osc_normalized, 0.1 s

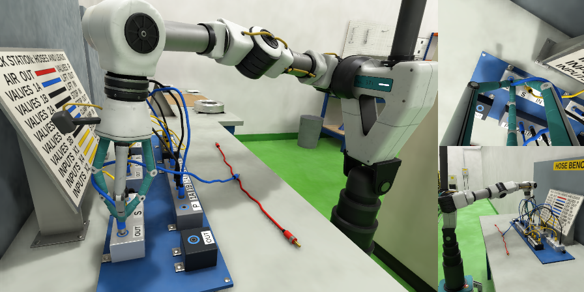R 726 145 89, 10 -1 -99, -6 -100 0, 2, tips 0 -7 197, 8 6 199, -2 5 198. Base. Camera 682 523 354, -29 -89 -35, -96 29 6

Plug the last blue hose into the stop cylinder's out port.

[-0.002, 0.000, -0.013, 0.000, 0.000, 0.000, 0.22, 0.000, 0.000, 0.000, 0.000, 0.000, 0.000, 0.000, 0.000, 0.000, 0.000, 0.000, 0.000]
